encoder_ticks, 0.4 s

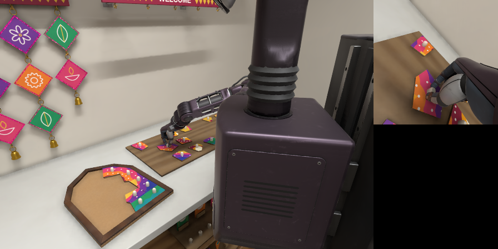R joints 99 100 -120 112 44 -46 62, 388 -475 788, 4 -2 -100, 89 -46 5, 3, tips 13 28 105, 13 50 106, 6 36 63, -8 34 56, -18 33 50. Torso joints 557. Base. Camera 89 328 1255, 23 -88 -40, -97 -24 -3
3177,3184,685,3328,2547,1522,2753,3,13,28,105,13,50,106,6,36,63,-8,34,56,-18,33,50,557,0,0,2048

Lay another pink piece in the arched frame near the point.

3181,3194,710,3338,2571,1500,2727,0,13,29,104,13,48,105,6,36,61,-8,34,54,-18,33,49,557,0,0,2048
